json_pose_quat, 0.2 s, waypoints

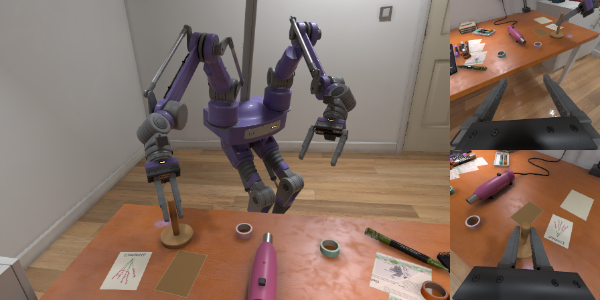R 522 -715 71, 76 -19 -62, -25 -97 0, 21. L 576 -289 97, 31 -81 -50, -93 -35 0, 80. Camera 1058 -891 464, -78 48 -40, 55 83 -7
{"right": {"position": [0.522, -0.715, 0.071], "rotation": [0.055, 0.894, -0.110, 0.431], "gripper": 0.021}, "left": {"position": [0.576, -0.289, 0.097], "rotation": [0.282, 0.714, -0.493, 0.410], "gripper": 0.080}}

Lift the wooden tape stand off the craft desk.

{"right": {"rotation": [0.056, 0.894, -0.111, 0.432], "gripper": 0.000}}
